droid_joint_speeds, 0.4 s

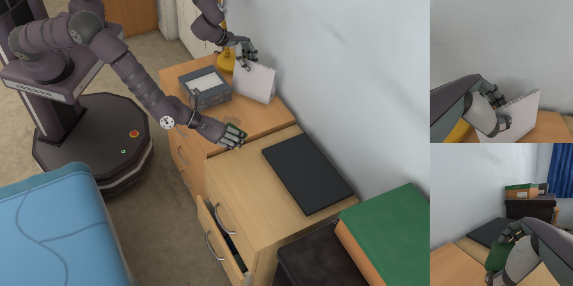R joints -5 56 -25 84 145 29 -108, 808 -160 71, 48 51 -71, 85 -48 24, 67, tips 16 1 139, 21 80 140, 4 86 141, -13 91 136, -27 81 121. L joints -15 50 -8 77 100 -41 -36, 782 132 133, 54 -21 -82, -37 -93 -1, 15, tips 15 -27 140, 21 -56 140, 4 -56 140, -13 -54 136, -28 -54 121. Torso joints 409. Camera 1047 -1048 1169, -20 58 -78, 94 33 0

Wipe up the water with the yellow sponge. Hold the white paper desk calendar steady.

[-0.19, 0.10, -0.10, 0.30, 0.31, 0.30, -0.24, 0.54, 0.000, 0.000, 0.000, 0.000, 0.000, 0.000, 0.000, 0.000, 0.000, 0.000, 0.000, 0.000, 0.000, 0.000, 0.000, 0.00, 0.00, 0.00, 0.00, 0.00, 0.00, 0.00, 1.00, 0.000, 0.000, 0.000, 0.000, 0.000, 0.000, 0.000, 0.000, 0.000, 0.000, 0.000, 0.000, 0.000, 0.000, 0.000, -0.001]
